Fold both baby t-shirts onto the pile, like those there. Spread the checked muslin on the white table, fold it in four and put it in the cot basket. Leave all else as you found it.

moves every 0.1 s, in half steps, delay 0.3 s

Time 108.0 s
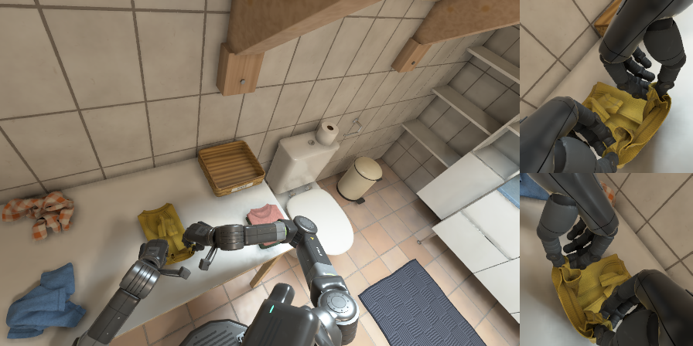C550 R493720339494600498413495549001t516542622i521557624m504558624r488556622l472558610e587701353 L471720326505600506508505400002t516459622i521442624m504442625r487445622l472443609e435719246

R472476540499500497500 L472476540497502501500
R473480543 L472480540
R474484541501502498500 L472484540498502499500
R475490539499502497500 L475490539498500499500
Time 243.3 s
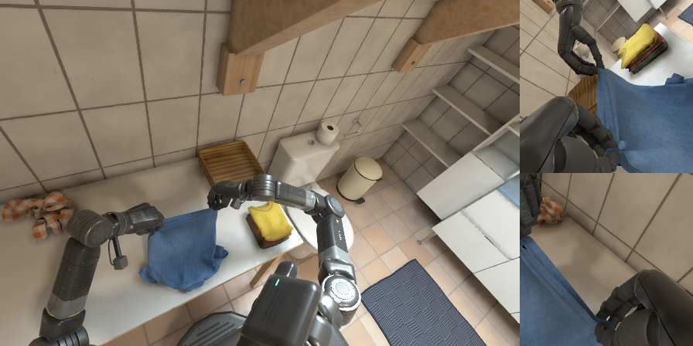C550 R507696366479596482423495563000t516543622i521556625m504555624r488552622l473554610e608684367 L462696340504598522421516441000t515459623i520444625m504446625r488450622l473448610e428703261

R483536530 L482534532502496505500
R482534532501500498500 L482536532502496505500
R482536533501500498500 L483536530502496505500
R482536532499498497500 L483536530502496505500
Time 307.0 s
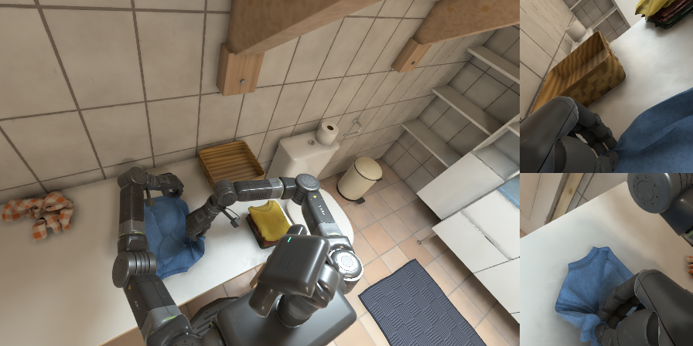C550 R496729352505600502419506442000t515543622i521558625m504556624r488552622l473555609e588682387 L466737398518598511418521447000t516458623i521443625m504444625r488448622l473446609e457701310

R465498481509516493500 L492498494506504492500
R467502482510514491500 L492502492506504492500
R468504482510514491500 L492500494506504492500
R471506486509514493500 L492502494506504492500
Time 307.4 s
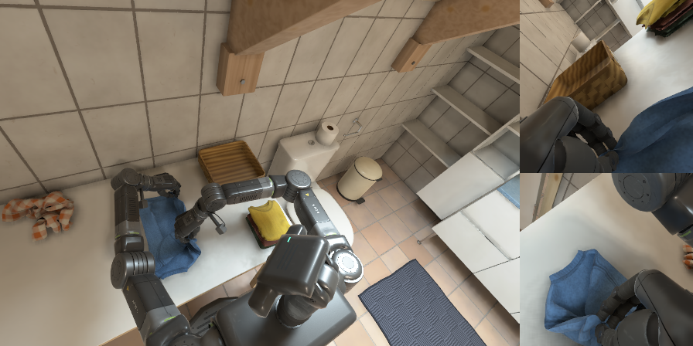C550 R489727349512599507413514452000t515543622i521558625m504556624r488552622l473555609e577677385 L464736397524596514418528450000t516458623i521443625m504444625r488448622l473446609e456701309

R475506487509514495500 L493502495506504492500
R479508489509512495500 L493502495507504494500
R480510490507510494500 L495502496507504494500
R483512489507508494500 L496504494507502494500
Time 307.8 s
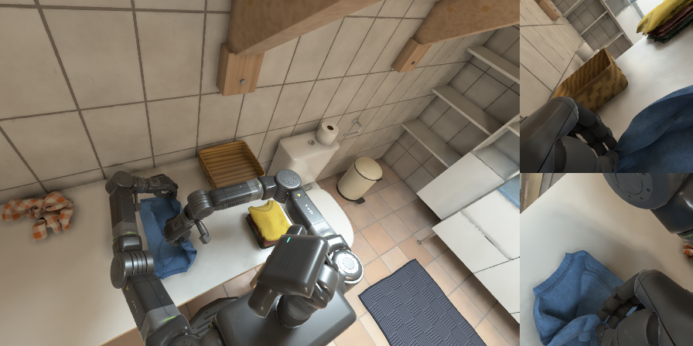C550 R482728346519597512410522462000t515543622i521557625m504556624r488552622l473555609e566674382 L462737396530594517418535454000t516458622i521443625m504444624r488448622l473446609e456700310

R486514492507506494500 L498504495506502496500
R488516493507506494500 L497504497506502496500
R490518494506506496500 L499502497506502496500
R493518495505506498500 L502504496505500498500
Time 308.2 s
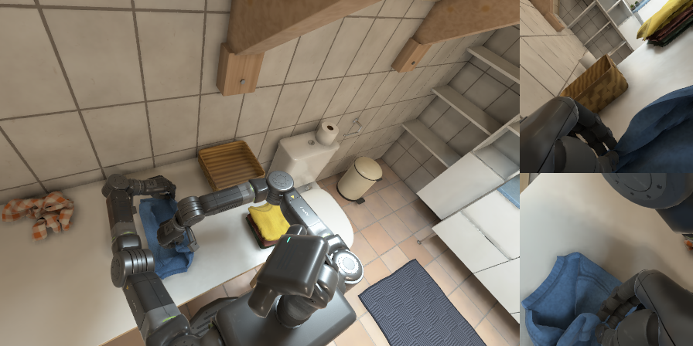C550 R477731344525596516409529470000t515543622i521557625m504556624r488552622l473555609e558674377 L460738396535591521419541458000t516458622i521443625m504444624r488448622l473446609e456699310

R494514498505504498500 L502504496505500498500
R499506497
R501502498
R503500499500502500500
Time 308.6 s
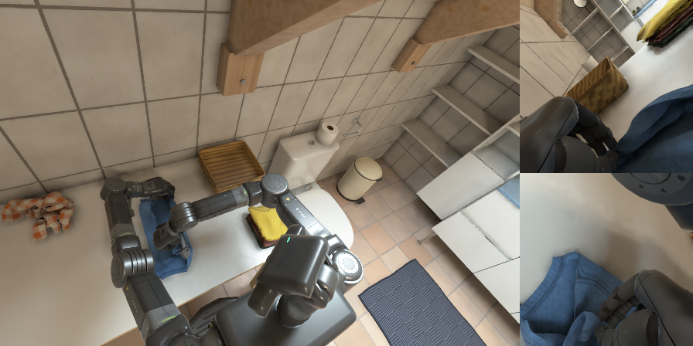C550 R476735343528594518409532475000t515543622i521557625m504556624r488552622l473555609e554674375 L460739396537590524420544460000t516458622i521443625m504444624r488448622l473446609e456699310

R503498499
R503496499500500500500
hold
hold
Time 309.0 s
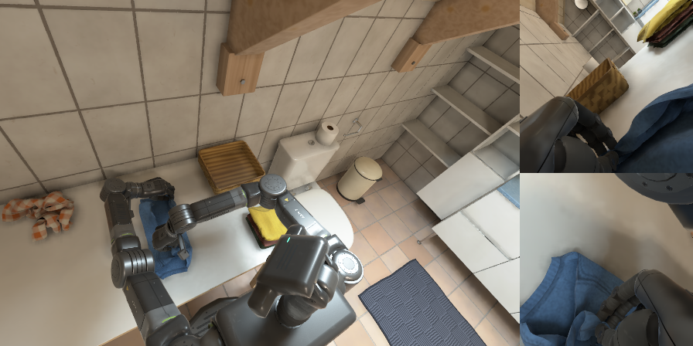C550 R475736343529594518409533476000t515543622i521557625m504556624r488552622l473555609e553675374 L460740396538589525420545460000t516458622i521443625m504444624r488448622l473446609e456700310

hold
hold
L505496498
hold
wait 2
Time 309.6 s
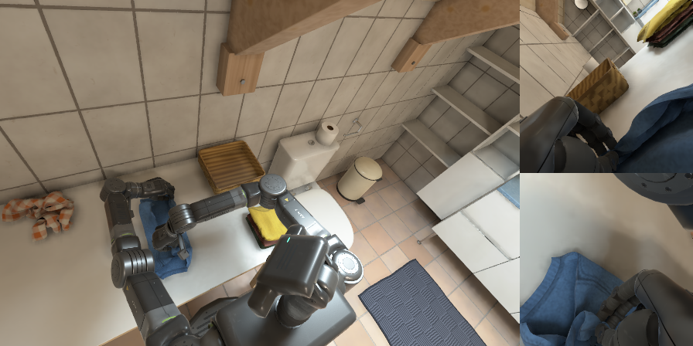C550 R475735343529594519409533476000t515543622i521557625m504556624r488552622l473555609e553674374 L460739396538589525420545461000t516458622i521443625m504444624r488448622l473446609e456700310

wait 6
L503498499
hold
hold
hold
hold
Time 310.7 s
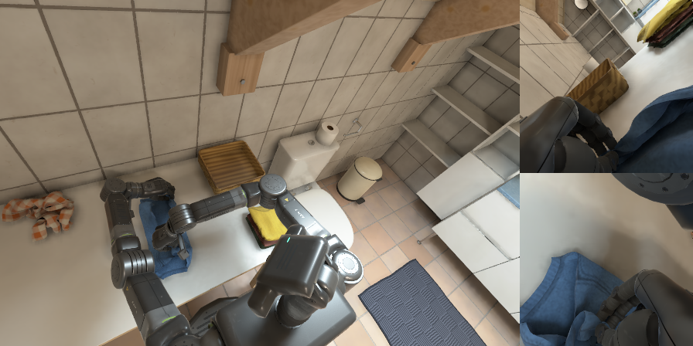C550 R475735343529594519409533476000t515543622i521557625m504556624r488552622l473555609e553674374 L460739396538589525420545460000t516458622i521443625m504444624r488448622l473446609e456700310

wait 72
R499500497 L502496496499500502500
R493500495499500502500 L502496496498500504500
R492500494e496518494 L500498496498500506500
R492498494498500504500e496524494 L499496497498500506500
R493498495 L499496497498500506500
R493496495498500504500 L501496498498500506500
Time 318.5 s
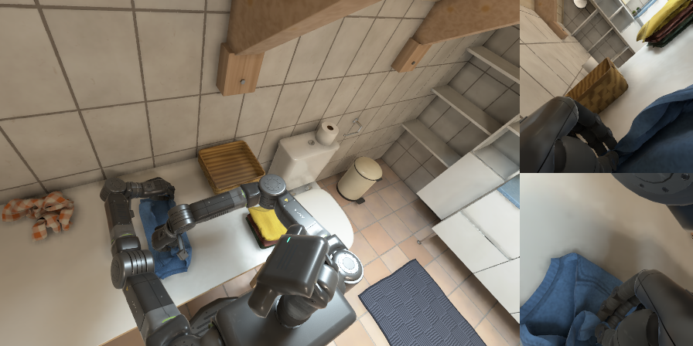C550 R474736342529594518409533476000t515543622i521557625m504556624r488552622l473555609e553675374 L460739396537590525420544460000t516458622i521443625m504444624r488448622l473446609e456700310

R495496496498500506500 L502498496496500505500
R497498497495500507500 L502496496495500507500
R499498497494498510500t501503499i500495499m500499500r500501500l500501500 L501496498495500511500t500495499
R499496497493498512500t500496501i500499500m500502501r500505500l500505500 L501496498495500513500t500496499i500505499
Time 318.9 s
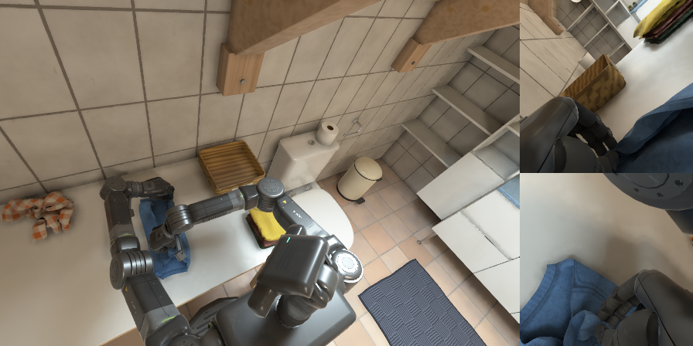C550 R472736341527595517408530475000t515543622i521557625m504556624r488552622l473555609e552678373 L459739395533592523418540459000t516458622i521443625m504444624r488448622l473446609e455700309

R499496497492498514500t500492502i500502500m500504501r500507500l500506500 L503496497494500515500t500499499i500503499m500501500r500498500l500498500
R499496497492498514500t500491502i500503500m500504501r500507500l500506500 L501494498494500515500t499504501i500499500m500498501r500495500l500494500
R499496497492498514500t500492501i500505500m500504500r500506500l500506500 L501496498493500512500t499509501i500496500m500495501r500491500l500492500
R500496500492498514500t500496500r500503500l500504500 L501496498493498512500t499508502r500493500
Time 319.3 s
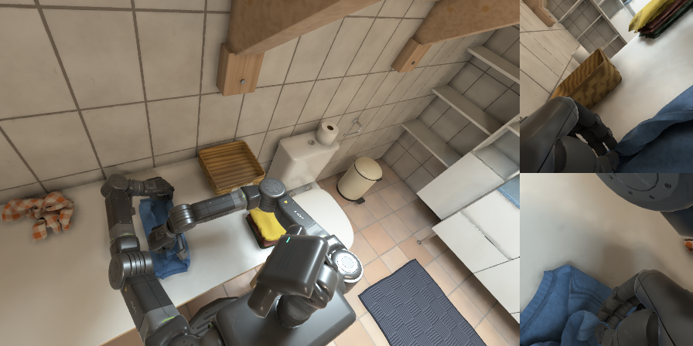C550 R471736341521597514406524474000t515542623i521557625m504556624r488554622l473556609e554680374 L459739395528594519416533458000t516458623i521443625m504444624r488448622l473446609e455700309

R501498498492498514500t500496500i500504500m500504500r500504500l500504500 L503496497493498512500t500508501i500495501m500494500r500493500l500494500
R501498498492498514500 L501496498494500515500t500503500i500498500m500497500r500497500l500497500
R501496498492498514500t500496500i500504500m500504500r500504500l500504500 L501494498494500515500t500505500i500496500m500496500r500496500l500495500
R501496498492498514500 L503494499494500515500t500502500i500498500m500499500r500499500l500498500e497486503
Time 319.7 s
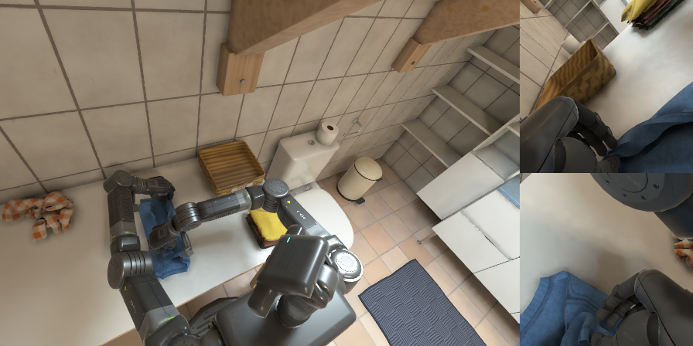C550 R470735340510599507405511471014t515532624i521562625m504561625r488562622l472564609e560684377 L458739394517598514413522456011t515466624i521440625m504440625r488439621l473438609e454700309

R500494500492496514500t500496500i500504500m500504500r500504500l500504500 L503496499493498512500t500505500i500495500m500496500r500496500l500495500
R501496498491496516500 L501494498493498512500t500502500i500498500m500498500r500498500l500498500
R503498499492498514500t500495500i500504500m500504500r500504500l500504500 L501494498493500512500t500505500i500495500m500495500r500495500l500495500
R504496500492498514500t500497500 L501494498494500515500t500502500i500498500m500498500r500498500l500498500
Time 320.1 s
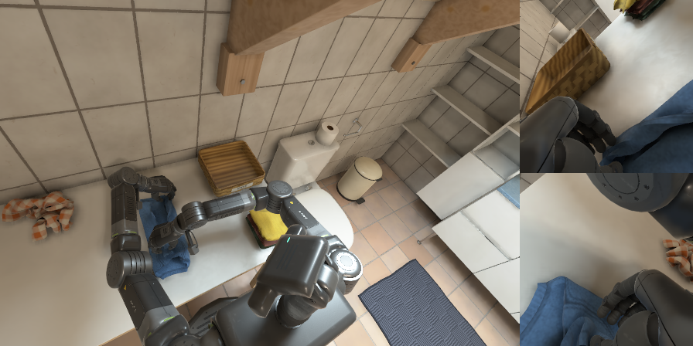C550 R469735340501600503405502469021t515529624i521565625m504565625r488566622l472568609e563687378 L457739394508599510411512455019t515471624i521436625m504436625r488435621l473433609e454699309

R504494502492498514500t500495500i500504500m500504500r500504500l500504500 L503496499494500515500t500505500i500496500m500495500r500495500l500495500
R504494502492498514500l500503500 L503496499495500513500l500497500
L503494499497500507500
R503498499498500504500 Lt500501500
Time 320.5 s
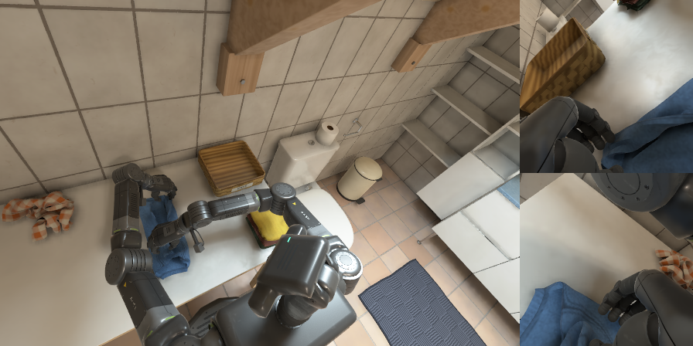C550 R469735340491600497406490468030t515524624i521569625m504569625r488570622l472572609e568691379 L457738394499600505411502454028t515475624i521432625m504432625r488431622l472429609e454696310

hold
hold
hold
hold
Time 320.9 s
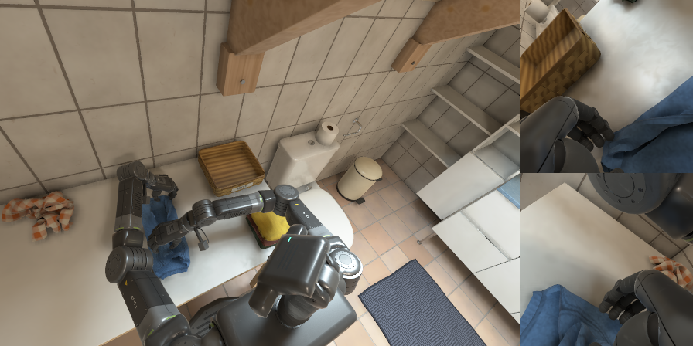C550 R469734340484598493407483467036t515521624i521572625m504572625r488573622l472575609e571693379 L457738394493600502411495454034t515478624i521429625m504429625r488428622l472426609e454696311

hold
hold
R503498497
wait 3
R503500499498498504500 L503496499496500505500
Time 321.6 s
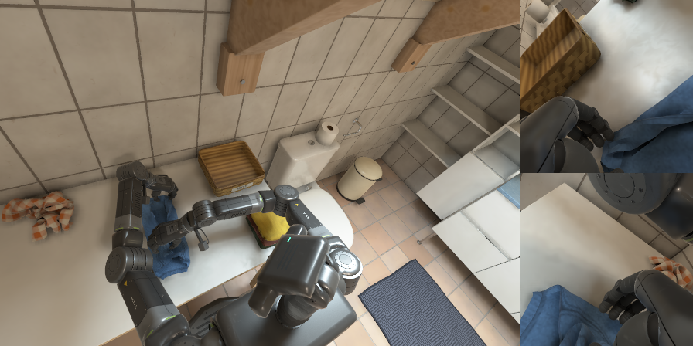C550 R469734340484599493407483467036t515521624i521572625m504572625r488573622l472575609e571693379 L456738394493600502411495454034t515478624i521429625m504428625r488428622l472426609e454696311

R503500497499496508500 L503496497492500508500
R504500495498496510500 L503496497490500509500
R504498495497498512500 L502498496490498509500
R503498497497498512500 L502496496490498509500
R501498498498498510500 L500496496492500510500
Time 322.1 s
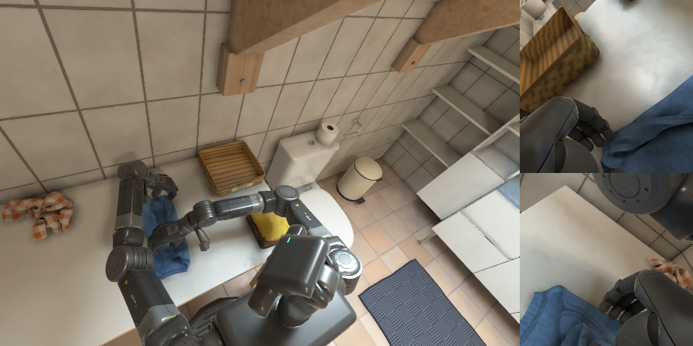C550 R469735339482598492408480466036t515521624i521572625m504572625r488573622l472575609e573694379 L456738394491600500412492454034t515478624i521429625m504428625r488428622l472426609e454695312

R497498497499498508500 L498496495495500507500
R495498496 L493498495496500505500
R492500492498500504500 L490498492
R489500491498500504500 L490496492498500504500
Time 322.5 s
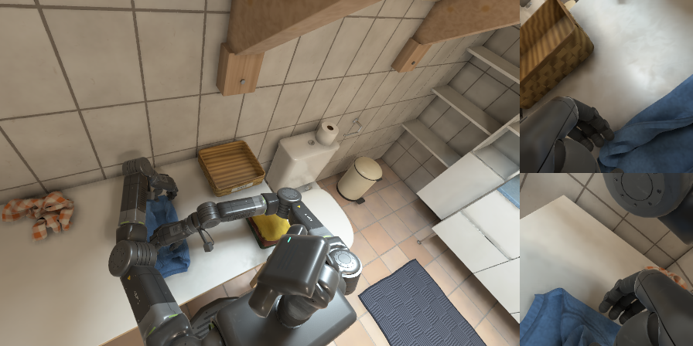C550 R469735339475596490410473465036t515521624i521572625m504572625r488573622l472575609e576697379 L456738393485599492413483454034t515478624i521429625m504428625r488428622l472426609e456692314

R485500489498500506500 L489498491498500506500
R485498489 L487498490498500506500
R485498489498500504500 L487498490498500504500
R487498490498500504500 L489498491498500504500
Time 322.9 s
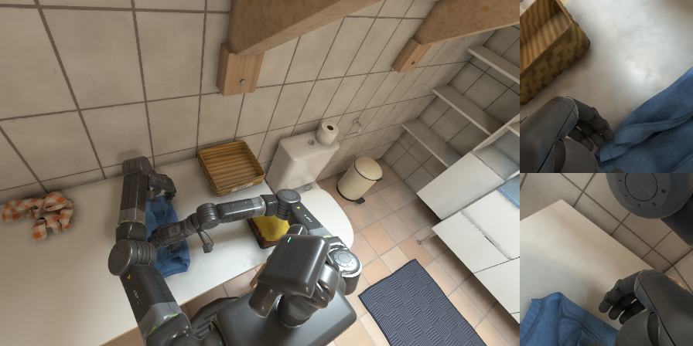C550 R466735337471595489412469465036t515521624i521572625m504572625r488573622l472575609e574699378 L454738392482598490413479455034t515478624i521429625m504428625r488428622l472426609e455691314

R488498493498500504500 L489498491498500504500
R488498493498500504500 L489498491
R489500491 L489498491499500502500
R489502491500500504500 L489500491499500502500
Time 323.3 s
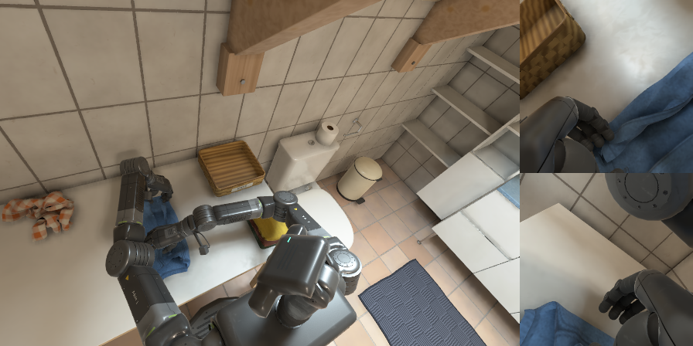C550 R463735336469594488412467465036t515521624i521572625m504572625r488573622l472575609e572700377 L451738390479597489414476455034t515478624i521429625m504428625r488428622l472426609e454691313

R489502491 L489500491498500504500
R489502491499500502500 L490500492
R490500492499500502500 L490498492499500502500
R493500495 L490498492499500502500
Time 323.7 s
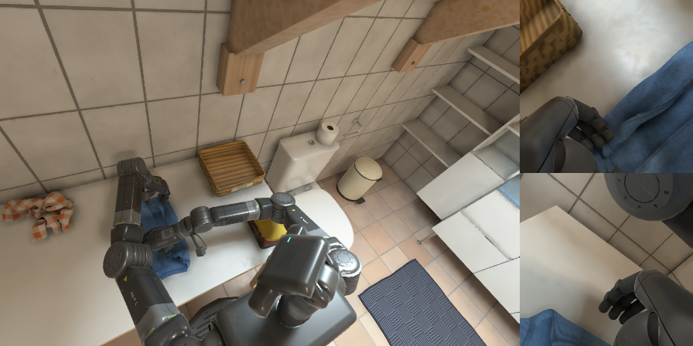C550 R460735334467593487413464465036t515521624i521572625m504572625r488573622l472575609e570701375 L448738389478597488414475455034t515478624i521429625m504428625r488428622l472426609e453691312

R494496498499502502500 L490496492500498500500
R494490498e493494501 L492490492502496496500
R496482498499504502500e494490504 L492482492505494493500
R496476498 L492476492506494492500
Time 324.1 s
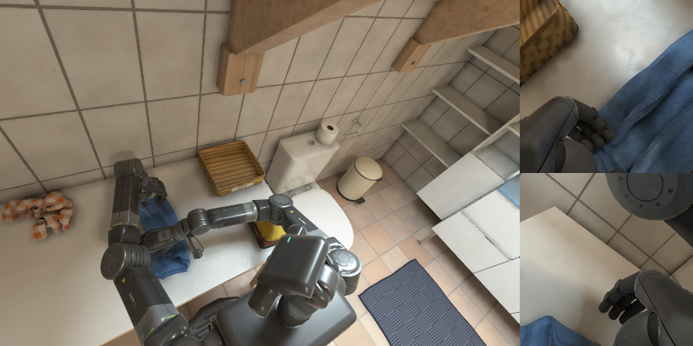C550 R458736333466593487414463466036t515521624i521572625m504572625r488573622l472575609e568702374 L445738387476596487415473455034t515478624i521429625m504428625r488428622l472426609e452691311

R497472501500504500500 L495468491506492490500
R497470501 L497468492504492491500
R499478502 L498478495502496494500
hold
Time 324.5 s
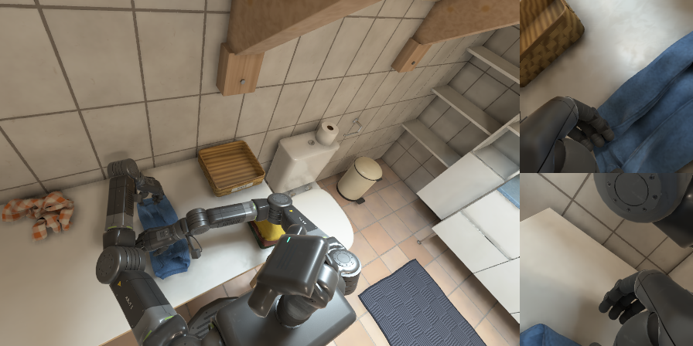C550 R456733333465593487413462468036t515521624i521572625m504572625r488573622l472575609e567700374 L443736386481598489415478452034t515478624i521429625m504428625r488428622l472426609e450692309

hold
hold
hold
R506490502501504498500 L497492497501496498500
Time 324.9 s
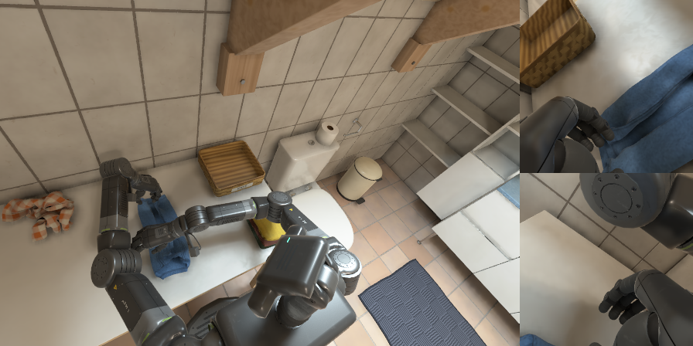C550 R456729333465593487413463469036t515521624i521572625m504572625r488573622l472575609e566699375 L443732385485599491416483449034t515478624i521429625m504428625r488428622l472426609e448692307

R508484506502508496500 L494486493503490497500
R511478511502510494500 L490482492503486497500
R512478514503510493500 L489482491504484495500
R511478520502512490500 L488482493504484495500
R511480524502512490500 L489484491504482495500
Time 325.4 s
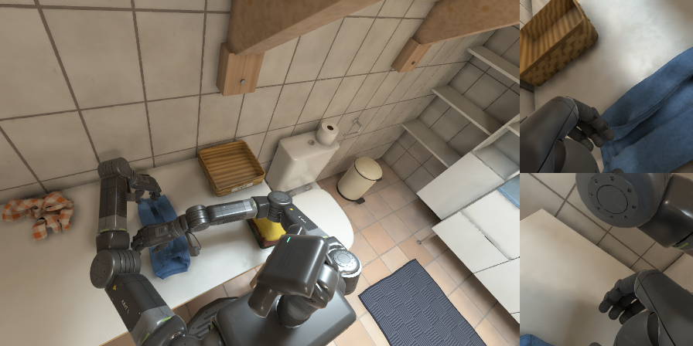C550 R456728334466593488411464471036t515521624i521572625m504572625r488573622l472575609e567698375 L442731385487599491417484446034t515478624i521429625m504428625r488428622l472426609e447692306

R514482530503514488500 L488484493505482493500
R513486536503516488500 L489486491505480493500
R516492546500518489500 L490490492505476493500
R519496558498522490500 L492494494505472493500
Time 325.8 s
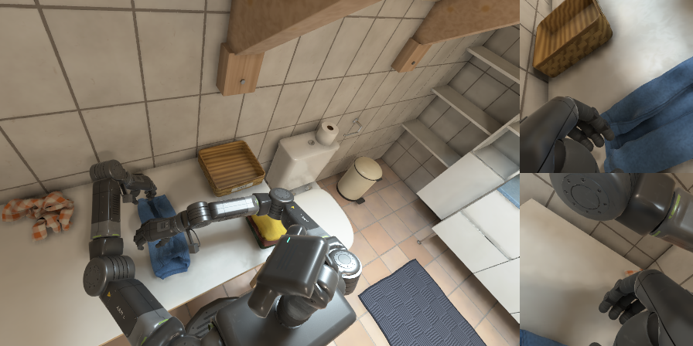C550 R459724339472596493407471479036t515521624i521572625m504572625r488573622l472575609e567694377 L439727383492599493425489435034t515478624i521429625m504428625r488428622l472426609e443694301

R522496572498526490500 L492496494505470493500e486512472
R521496585498528490500 L492494494504470495500
R519496595496530488500 L490496494502470494500
R516498596496530488500 L492498494503468493500
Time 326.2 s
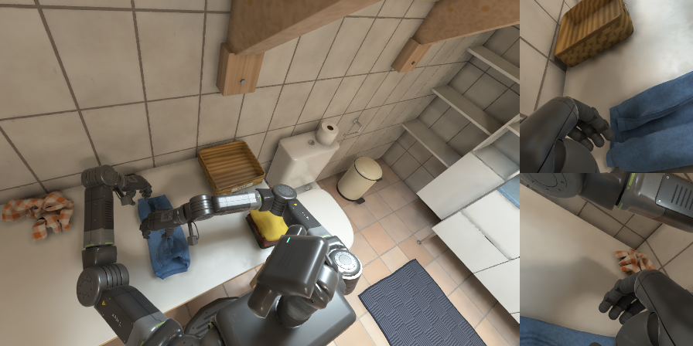C550 R461723348478598496403478490036t515521624i521572625m504572625r488573622l472575609e569692379 L437726382497600495436495424034t515478624i521429625m504428625r488428622l472426609e441697297

R509496588496528490500 L495498496503468493500
R500498578498528490500m500501500 L497498497504468495500i500499500l500499500
R494500560497524492500 L498498499503474497500
R489500547498520495500i500501500r500501500l500501500e480486496 L502500501501478498500t500501500i500498500m500499500r500499500l500499500
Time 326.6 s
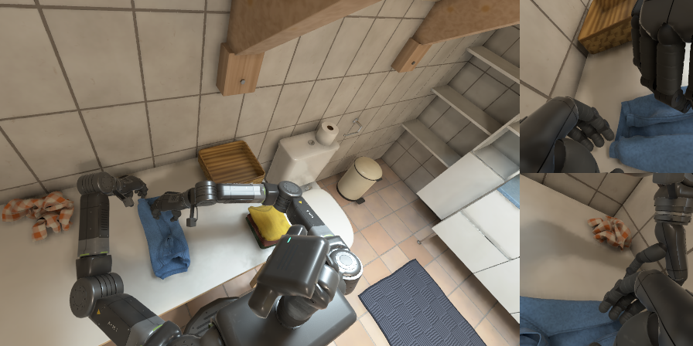C550 R465723367486599497402486511036t515521624i521572625m504572625r488573622l472575609e573689381 L435726381503600498454499411034t515478624i521429625m504428625r488428622l472426609e439699291

R487504542499518497500e480488496 L504502502501480498500
R486508539501516498500t500499500m500501500l500501500 L507504503501482498500t500502500m500499500r500499500l500499500
R488514534499514497500 L507506503501484498500m500499500
R489514532498514499500i500501500r500501500l500501500 L509508504502484501500i500499500r500499500l500499500
